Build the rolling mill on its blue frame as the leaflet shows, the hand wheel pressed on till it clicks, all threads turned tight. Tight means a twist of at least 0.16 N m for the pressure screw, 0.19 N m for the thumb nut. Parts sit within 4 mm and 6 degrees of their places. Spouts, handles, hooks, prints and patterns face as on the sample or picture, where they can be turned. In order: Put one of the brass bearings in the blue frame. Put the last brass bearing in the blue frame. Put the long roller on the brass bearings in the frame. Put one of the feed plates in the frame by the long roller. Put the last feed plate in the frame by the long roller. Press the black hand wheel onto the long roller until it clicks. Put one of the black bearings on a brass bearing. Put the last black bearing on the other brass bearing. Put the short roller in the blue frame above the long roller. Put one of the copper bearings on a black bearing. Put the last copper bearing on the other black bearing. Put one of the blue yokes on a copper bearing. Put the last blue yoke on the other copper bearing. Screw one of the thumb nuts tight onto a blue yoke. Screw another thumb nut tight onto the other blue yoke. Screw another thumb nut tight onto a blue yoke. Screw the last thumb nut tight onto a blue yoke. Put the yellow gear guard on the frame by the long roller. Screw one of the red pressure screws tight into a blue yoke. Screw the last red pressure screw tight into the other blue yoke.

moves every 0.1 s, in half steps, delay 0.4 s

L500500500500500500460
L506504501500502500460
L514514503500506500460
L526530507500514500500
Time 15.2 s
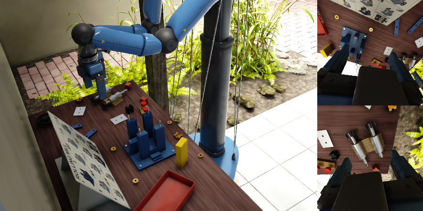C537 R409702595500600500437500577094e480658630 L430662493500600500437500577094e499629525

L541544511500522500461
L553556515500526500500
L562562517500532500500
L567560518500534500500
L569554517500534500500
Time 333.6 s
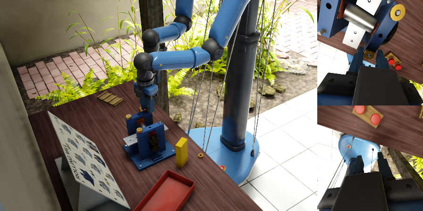C537 R481707578500600500415500552035e522661645 L475704515499600500426500567032e547654549

L507464496
L514464493
L533480481500498500500
L553502467
L568522457500496500500
L576534452500494500500
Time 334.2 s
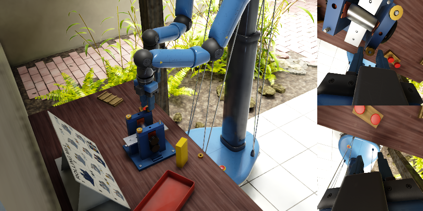C537 R481707578500600500415500552035e522661645 L476699515499600500425500567032e547654549

L580540451500494500500
L579542452500496500500
L578544451499496498500
L578544451499494498500
L579544452500494500500
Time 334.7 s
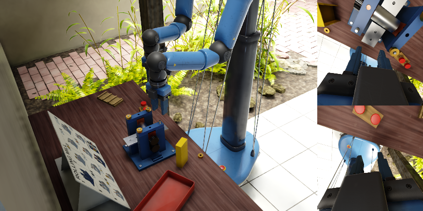C537 R481707578500600500415500552035e522661645 L490701505499600500423499564040e557657549

L577546453500496500500
L571552455499496498500
L563558461499496498500
L548562471
L532560479500498500500
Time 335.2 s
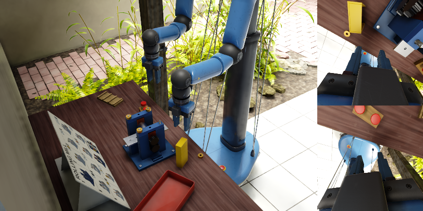C537 R481707578500600500415500552035e522661645 L512713492499600500420499560040e568660549

L517548489
L507532496497498499500
L502514499
hold
hold
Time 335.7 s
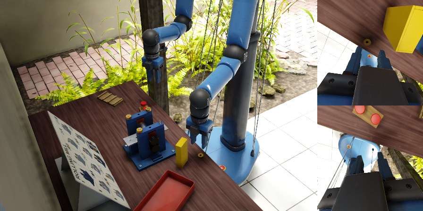C537 R481707578500600500415500552035e522661645 L527729482499600501419499558040e571660548

hold
L500500500
L500506500
L500516500
L502528499
L502538499502502499500
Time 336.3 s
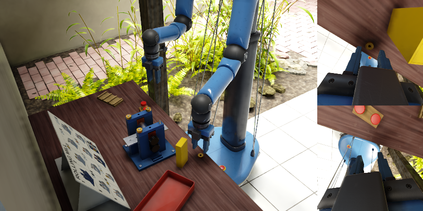C537 R481707578500600500415500552035e522661645 L528733482499600500418500557040e571660548

L502538499
L500530500
L500520500
hold
L501500502
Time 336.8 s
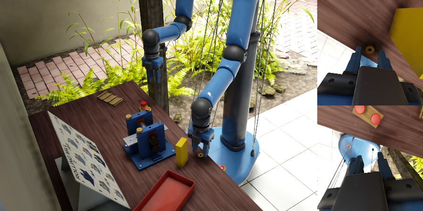C537 R481707578500600500415500552035e522661645 L528739481500600500419500558040e570660546

L501498502500500500494
hold
hold
hold
L500500500500500500494
